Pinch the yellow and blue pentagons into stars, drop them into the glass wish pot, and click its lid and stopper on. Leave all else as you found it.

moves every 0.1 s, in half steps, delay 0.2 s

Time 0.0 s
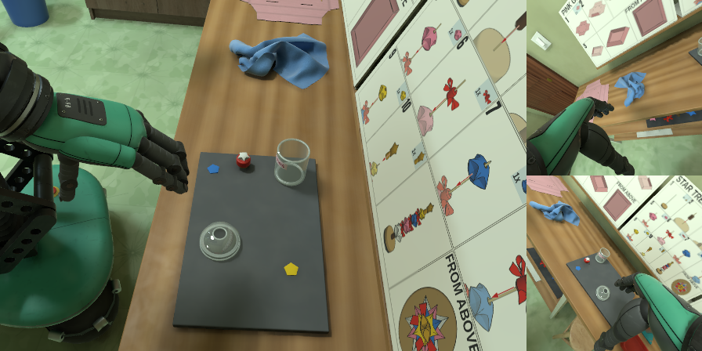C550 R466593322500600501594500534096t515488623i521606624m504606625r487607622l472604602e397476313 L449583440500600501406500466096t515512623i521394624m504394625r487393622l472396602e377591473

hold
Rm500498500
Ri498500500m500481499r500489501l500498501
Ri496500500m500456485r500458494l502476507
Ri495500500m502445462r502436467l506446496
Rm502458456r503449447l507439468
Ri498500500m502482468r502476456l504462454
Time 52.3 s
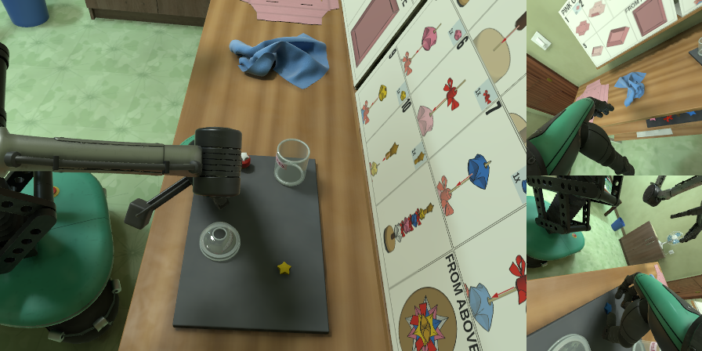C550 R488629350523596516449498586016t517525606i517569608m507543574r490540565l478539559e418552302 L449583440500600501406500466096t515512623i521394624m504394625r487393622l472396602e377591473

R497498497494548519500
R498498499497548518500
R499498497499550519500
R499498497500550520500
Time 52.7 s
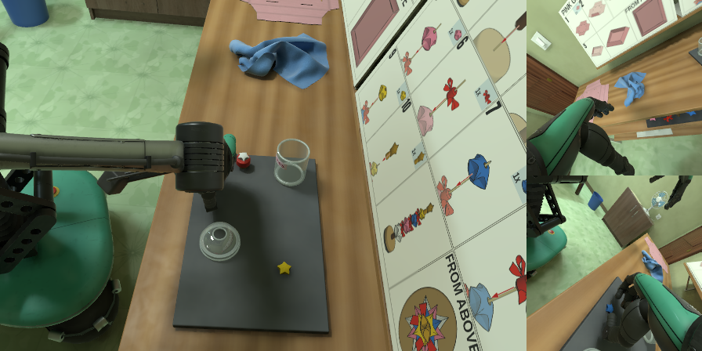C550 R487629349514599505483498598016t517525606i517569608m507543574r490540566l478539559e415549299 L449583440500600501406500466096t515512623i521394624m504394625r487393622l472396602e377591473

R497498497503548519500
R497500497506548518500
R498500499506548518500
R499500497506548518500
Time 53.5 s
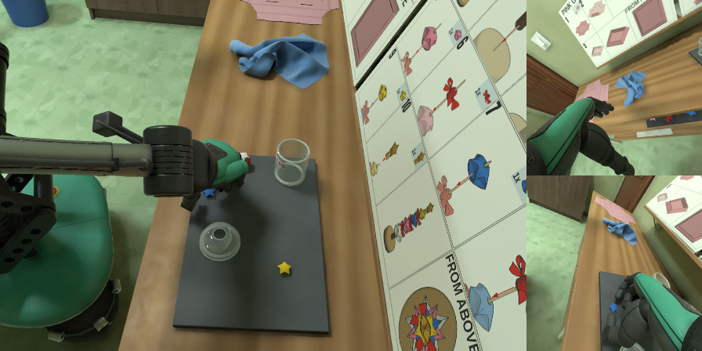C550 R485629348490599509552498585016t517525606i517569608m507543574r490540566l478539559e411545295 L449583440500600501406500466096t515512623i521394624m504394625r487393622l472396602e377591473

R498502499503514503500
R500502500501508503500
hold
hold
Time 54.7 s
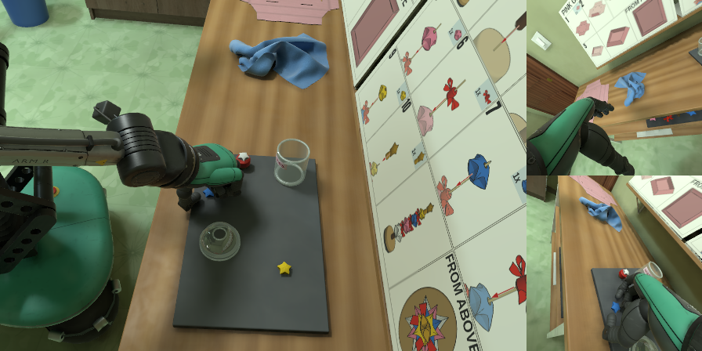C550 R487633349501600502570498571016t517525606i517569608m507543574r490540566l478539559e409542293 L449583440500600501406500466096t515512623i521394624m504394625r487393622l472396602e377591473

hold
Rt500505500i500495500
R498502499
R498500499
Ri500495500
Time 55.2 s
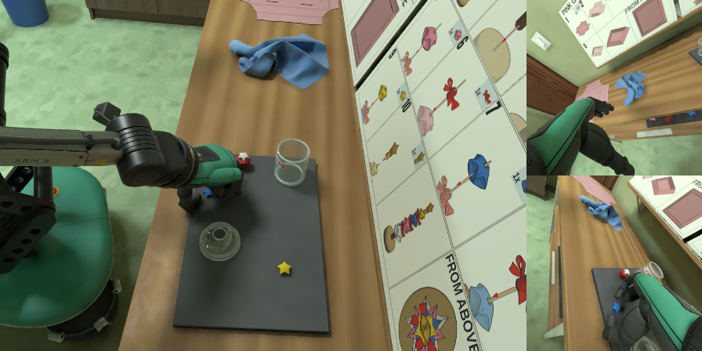C550 R487634349502600502570497571015t517525606i517568607m507543574r490540566l478539559e409543293 L449583440500600501406500466096t515512623i521394624m504394625r487393622l472396602e377591473

hold
Rt500502500i500495500
Rt500503500i500495500
Rt500503500i500495500
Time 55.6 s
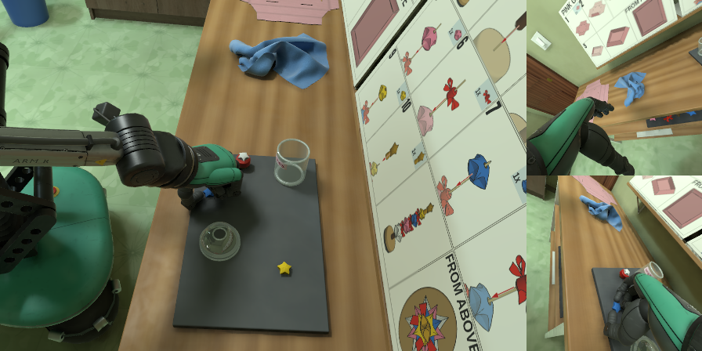C550 R487634349502600502570497571007t517530606i518562608m507543574r490540566l478539559e409542293 L449583440500600501406500466096t515512623i521394624m504394625r487393622l472396602e377591473

Rt500503500i500495500
Ri500499500
Rt500501499i500498499
Rt501503498i501496498m500500497r500500497l501501498
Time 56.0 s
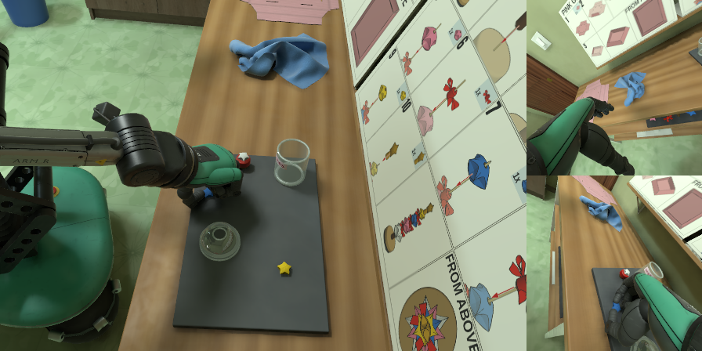C550 R487633349502600502570497571002t517533606i518557608m507543574r490540566l478539559e409542293 L449583440500600501406500466096t515512623i521394624m504394625r487393622l472396602e377591473

Rt501505497i501494497
Rt501504498i501495497m500500497r500500497l501501497
Ri501495498m500500497r500500497
R500496500t500502500i501496499m500500497l500500498
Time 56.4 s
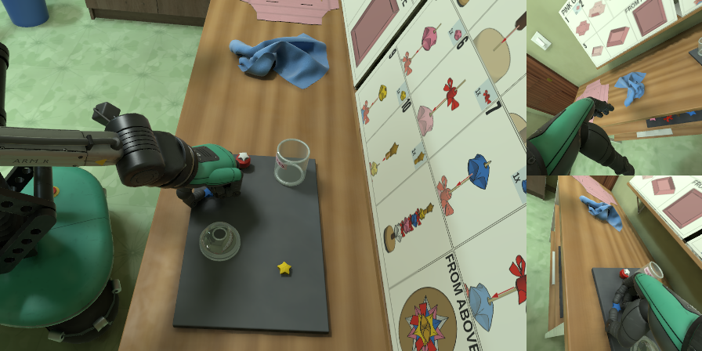C550 R487634349502600502570497571001t518534606i519556608m507543572r490540564l479540558e409542293 L449583440500600501406500466096t515512623i521394624m504394625r487393622l472396602e377591473

R500484500m500500497r500500497l500500498
R511460505500504500500r500501498l500500498
R529432512500512500500
R552426520500520500500e513490505
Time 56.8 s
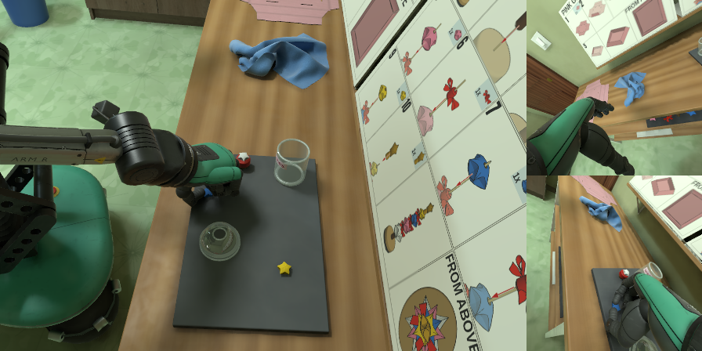C550 R487632349501600502570498571000t518534606i519555608m507543568r490540561l479540555e408542293 L449583440500600501406500466096t515512623i521394624m504394625r487393622l472396602e377591473

R573444527500528500500
R588464533500534500500t500503498m500501499
R593478537500536500500
R587484535499534497500
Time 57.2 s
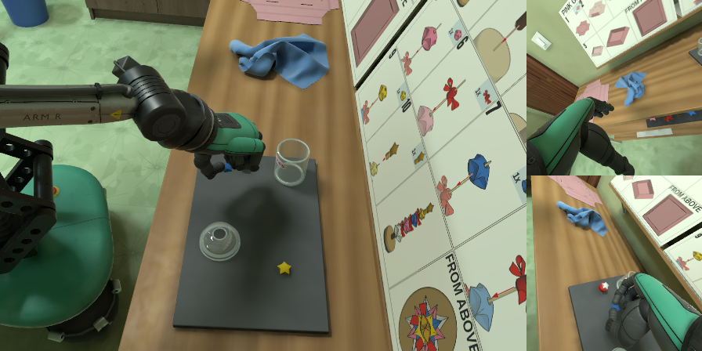C550 R497619353502600502579497561000t518534606i519555608m507543568r490541560l479540554e411541294 L449583440500600501406500466096t515512623i521394624m504394625r487393622l472396602e377591473

R573492528498528499500
R554498521499522497500i500497498
R535504515499514497500
R518506508
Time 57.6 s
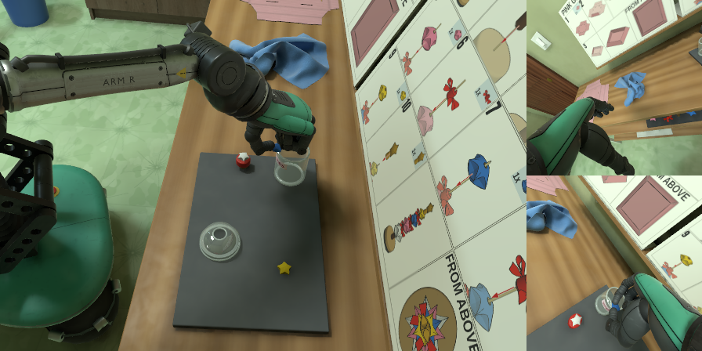C550 R515616360501600501591498541000t517534606i519555608m507544567r490541560l479540554e422548304 L449583440500600501406500466096t515512623i521394624m504394625r487393622l472396602e377591473

R506506500500502500500
Rt501502499r499501499
Rt501501499i501498499
R500500500i500498499
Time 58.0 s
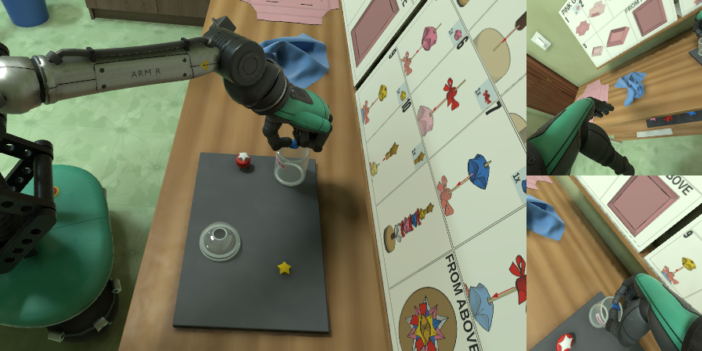C550 R520617362502600501594498535000t517535606i519555608m507544567r490541560l479540554e426550309 L449583440500600501406500466096t515512623i521394624m504394625r487393622l472396602e377591473

hold
hold
R499498502i500499499
R499496502t499500500i501500500
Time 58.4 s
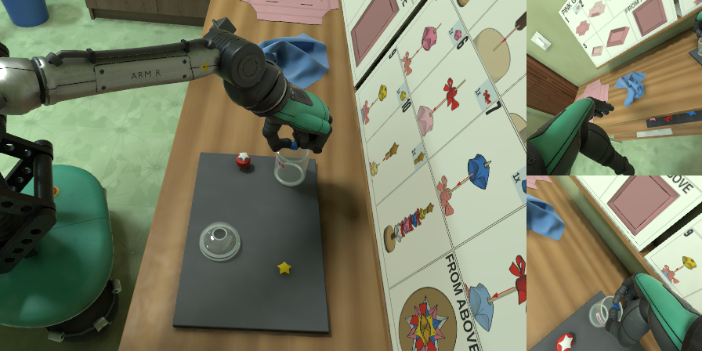C550 R520617362502600501594498535000t518535606i519555608m507544567r490542559l479540554e426550309 L449583440500600501406500466096t515512623i521394624m504394625r487393622l472396602e377591473

R500496500t500499500i500501500
Rt500498500i500502500
R500498500t500497501i499503500
R500496496t500496500i499504500
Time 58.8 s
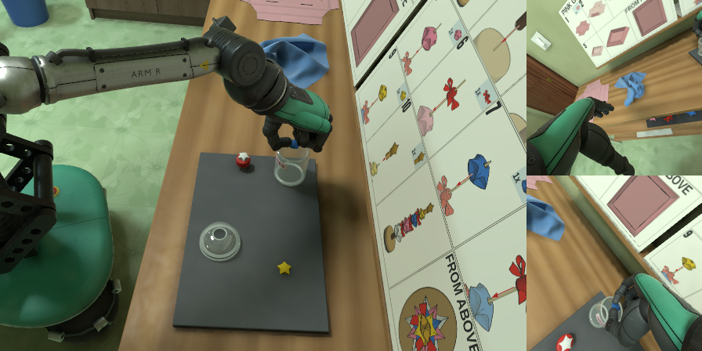C550 R520616362502600501594498535001t518534606i519556608m507544567r490542559l479540554e426550309 L449583440500600501406500466096t515512623i521394624m504394625r487393622l472396602e377591473

R497498477502504501500t500492500i499510500m500499504r500499503l500500502
R492500451506508502500t500493501i499510500m500499505r500499505l500500503
R489502422512512503500t499496500m499500506l500500503
R489502398514514504500r500499503
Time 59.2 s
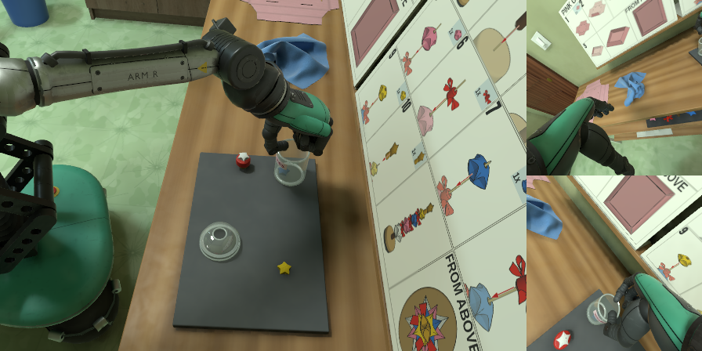C550 R519616358502600501594498533011t518527606i518564608m507543569r490541560l478540555e425550308 L449583440500600501406500466096t515512623i521394624m504394625r487393622l472396602e377591473

R485506385514514504500r500500502l500500502
R485510385514514504500m500500501r500500502
R487518386514516502500r500500502
R488526393514516502500
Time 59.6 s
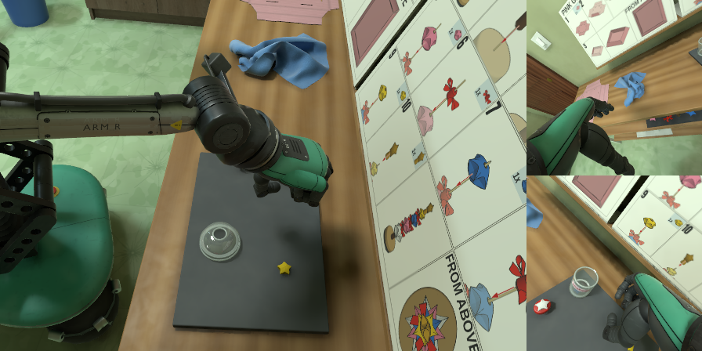C550 R517617338500599511597497524016t517525606i517569608m506544573r490541565l478540558e418546300 L449583440500600501406500466096t515512623i521394624m504394625r487393622l472396602e377591473

R491538418512512503500l501499501
R495546446507506503500
R496542474
R498530490500502500500
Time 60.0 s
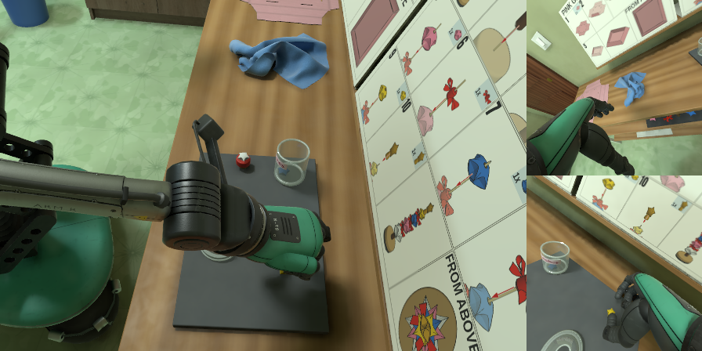C550 R514624318500598520599498514016t517525606i517569608m506544574r490540566l478539559e413545296 L449583440500600501406500466096t515512623i521394624m504394625r487393622l472396602e377591473

R500516500
hold
R500500500
hold
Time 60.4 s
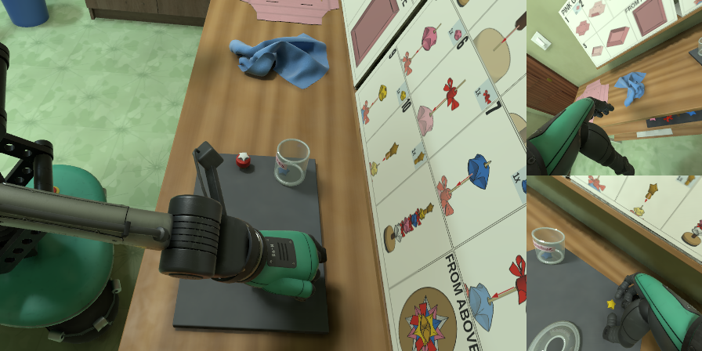C550 R514630316499598521599498513016t517525606i517569608m506544574r490540566l479539560e414549298 L449583440500600501406500466096t515512623i521394624m504394625r487393622l472396602e377591473

hold
R504506502487508499500e508484501
R507510503473516497500
R509510504471516497500
R507514503477512497500
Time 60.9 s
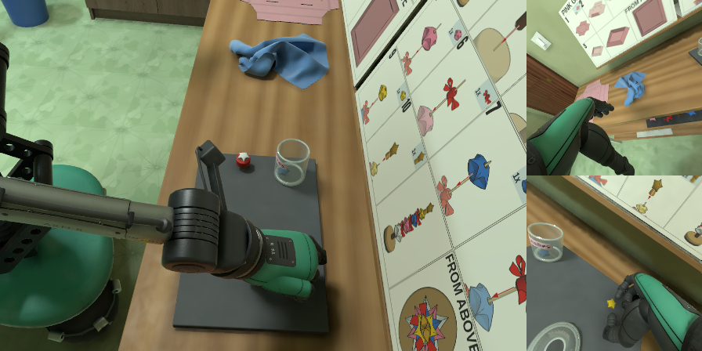C550 R515631316500599515600498509016t517525606i517569608m506544574r490540566l479539560e415548298 L449583440500600501406500466096t515512623i521394624m504394625r487393622l472396602e377591473

R506514502486508498500
R503510499
hold
hold
